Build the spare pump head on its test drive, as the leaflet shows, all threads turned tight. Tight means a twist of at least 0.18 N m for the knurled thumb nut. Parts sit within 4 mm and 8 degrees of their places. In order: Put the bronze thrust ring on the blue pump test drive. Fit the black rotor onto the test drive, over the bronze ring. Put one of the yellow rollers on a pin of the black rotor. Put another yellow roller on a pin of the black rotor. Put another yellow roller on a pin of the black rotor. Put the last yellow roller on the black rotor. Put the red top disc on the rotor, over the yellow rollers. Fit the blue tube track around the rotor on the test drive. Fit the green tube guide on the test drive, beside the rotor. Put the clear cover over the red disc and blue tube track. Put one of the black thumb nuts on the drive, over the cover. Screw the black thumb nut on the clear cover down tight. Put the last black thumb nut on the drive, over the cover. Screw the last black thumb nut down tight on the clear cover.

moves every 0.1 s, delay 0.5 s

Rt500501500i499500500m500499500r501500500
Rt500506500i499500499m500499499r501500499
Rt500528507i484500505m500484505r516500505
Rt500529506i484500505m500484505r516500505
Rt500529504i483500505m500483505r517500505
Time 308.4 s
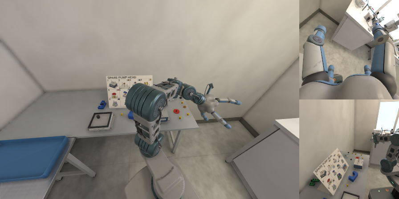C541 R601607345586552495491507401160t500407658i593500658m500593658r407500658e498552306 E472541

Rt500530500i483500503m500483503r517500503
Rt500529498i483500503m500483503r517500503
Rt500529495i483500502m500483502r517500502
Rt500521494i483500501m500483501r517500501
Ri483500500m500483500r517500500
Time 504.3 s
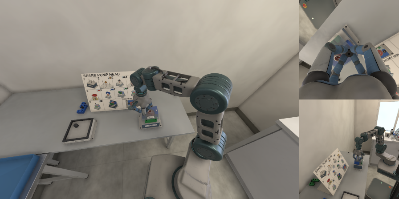C549 R489636344500600500499500600018t500483656i518500657m500520657r480500657e546554302 E512549

R500499501500556501500
R500500501501556501500
R500500501500555500500
R500499501500554500500e501503501
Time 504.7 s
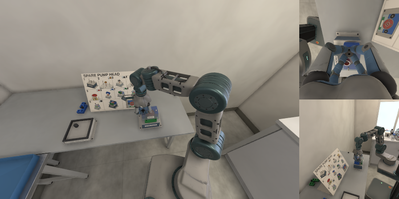C549 R489636344500600500580500560018t500483656i518500657m500520657r480500657e545554302 E512549

R500499500500537500500i475501484r526501484
R500500500500515500500
R499500500500503500500
hold
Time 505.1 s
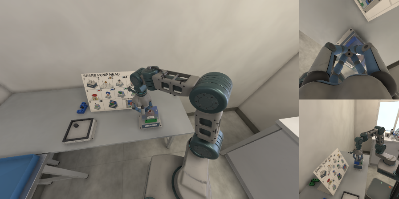C549 R489636344500600500600500492018t500483656i518500657m500520657r480500657e545553302 E512549

R500500500500500500500
Ri475501485r526501485
Ri475501485r526501485
Ri475501485r526501485
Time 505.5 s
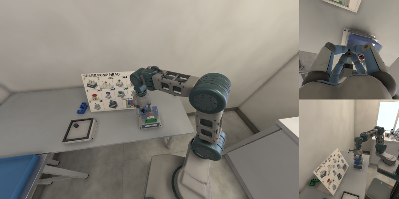C549 R489636344500600500591500459018t500483656i518500657m500520657r480500657e545554302 E512549

Rt500514492i476501485r525501485
Rt500507497i488501494m500487494r513501494
Rt500499500i501500500m500501500r499500500
Rt500498500i502500500m500502500r498500500
Rt500496500i504500500m500504500r496500500
Rt500496500m500504500r496500500
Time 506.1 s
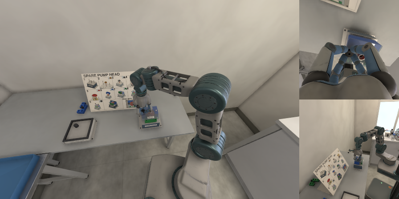C549 R489636344500600500591500459021t500481657i519500657m500521657r479500657e545554303 E512549

Rt500497500i503500500
Rt500498500i503500500m500501500r499500500
Rt500498500i503500500
R500499500500485500500
R500497500500463501500t500498501r499500500
R500496500500449501500
R500496500500445500500
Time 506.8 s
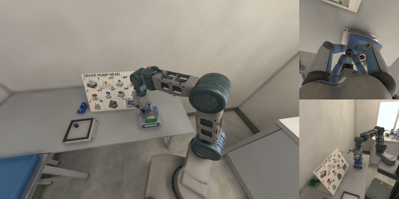C549 R489636344500600500591500459029t500477657i523500657m500525658r475500657e545554302 E512549

R500498500500444500500
R500499500500444501500
R500499500500444501500
R500500499500444500500
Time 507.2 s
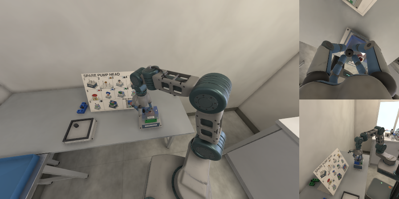C549 R489635344500600500599500514031t500475658i525500657m500525657r474500658e546554302 E512549

R500500499500444500500
R500500500500444500500
R500499500500444500500
R500500500500444500500
